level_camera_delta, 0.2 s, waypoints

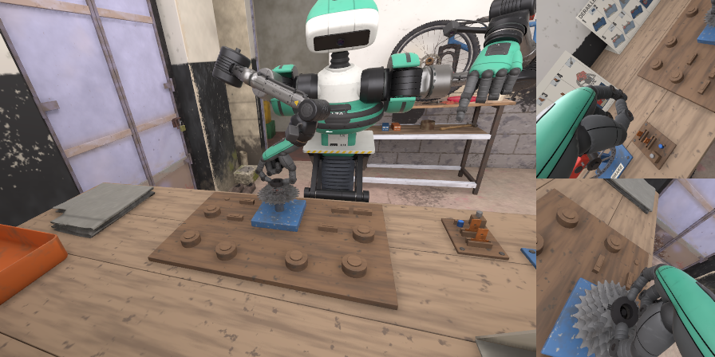R -3 304 600, 1 100 -1, -90 1 43, 20, tips 17 23 107, 17 70 108, 7 45 63, -10 43 56, -22 42 51. L 440 140 554, -1 100 1, 67 0 74, 0, tips 33 -78 94, 29 -110 122, 6 -40 64, -10 -38 59, -22 -37 54. Base. Camera 421, -4 43 90, 100 10 0

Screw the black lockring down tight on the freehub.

R500500500501533501502t499499500i499502500m500500500r500499500l500499500 L499499500500500500500t500500500i500499500m500501500r500500501l500500500 B500500500
